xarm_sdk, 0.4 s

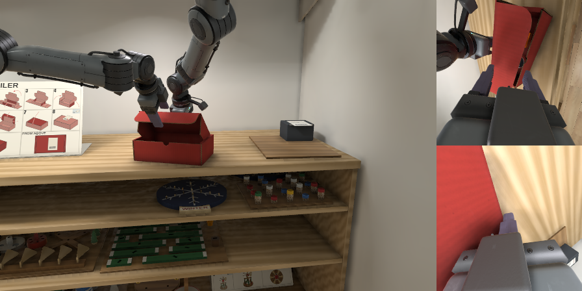R 629 -74 77, 38 1 -93, 92 -11 37, 0. L 438 -41 172, 68 -5 -73, -73 6 -69, 65. Base. Camera -542 -363 324, 96 13 -24, 14 -99 0
right.set_servo_cartesian([629.1, -74.0, 76.5, 158.0, -2.7, 84.2])
right.set_gripper_position(0)
left.set_servo_cartesian([437.5, -40.7, 172.3, -136.7, 0.3, -94.1])
left.set_gripper_position(586)
base.move(0.0, 0.0, 0.0)

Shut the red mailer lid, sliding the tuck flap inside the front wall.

right.set_servo_cartesian([626.7, -74.6, 73.7, 158.0, -2.9, 84.1])
left.set_servo_cartesian([464.1, -37.5, 191.3, -148.6, 0.1, -94.1])
